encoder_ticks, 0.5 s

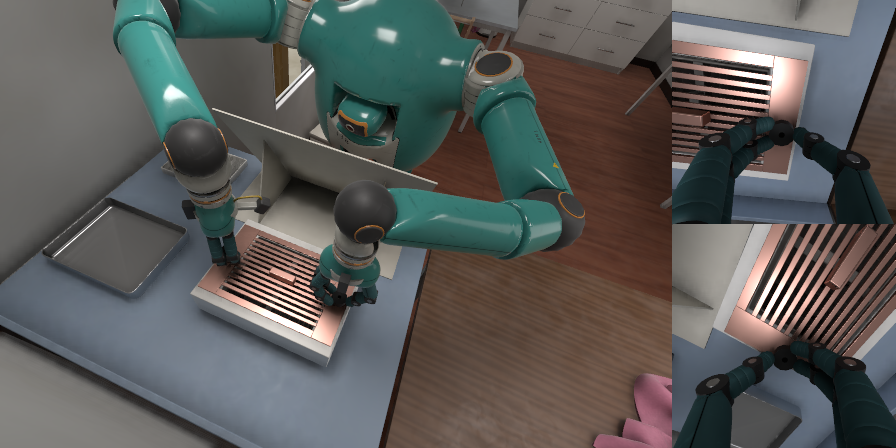R joints 126 47 -96 82 -72 78 -160, 564 -83 102, -1 -1 -100, 79 62 -2, 18, tips 0 -19 145, 12 15 146, -12 17 147. L joints 97 52 -53 91 -97 102 157, 552 145 100, 0 0 -100, -15 99 0, 19, tips 0 18 146, 12 -18 147, -12 -18 146. Torso joints 389. Base. Camera 784 192 606, -58 -20 -79, -44 89 10
3477,2587,955,2984,1227,2938,228,18,0,-19,145,12,15,146,-12,17,147,3147,2638,1443,3087,944,3211,3837,19,0,18,146,12,-18,147,-12,-18,146,389,0,0,2048

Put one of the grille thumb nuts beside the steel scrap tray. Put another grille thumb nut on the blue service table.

3484,2648,921,3034,1233,2917,476,3,0,-8,141,12,7,143,-12,7,143,3144,2711,1407,3100,984,3167,3586,4,0,7,142,12,-9,144,-12,-9,143,392,0,0,2048
